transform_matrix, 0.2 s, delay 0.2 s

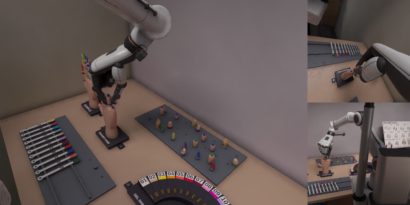R 473 387 183, -4 4 -100, -88 48 5, 1, tips 21 51 175, 23 82 178, 9 64 89, -14 61 80, -31 59 72. Base. Camera 372 -213 548, 34 77 -54, 92 -40 2
matrix: -0.482 -0.875 -0.038 0.473 -0.876 0.481 0.042 0.387 -0.019 0.053 -0.998 0.183; gripper: 0.001; thumb: 0.021 0.051 0.175; index: 0.023 0.082 0.178; middle: 0.009 0.064 0.089; ring: -0.014 0.061 0.080; little: -0.031 0.059 0.072
base: 0.000 0.000 0.000

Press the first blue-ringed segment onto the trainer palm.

matrix: -0.478 -0.877 -0.041 0.472 -0.878 0.477 0.035 0.387 -0.011 0.052 -0.999 0.177; gripper: 0.000; thumb: 0.027 0.092 0.156; index: 0.031 0.039 0.156; middle: 0.009 0.064 0.090
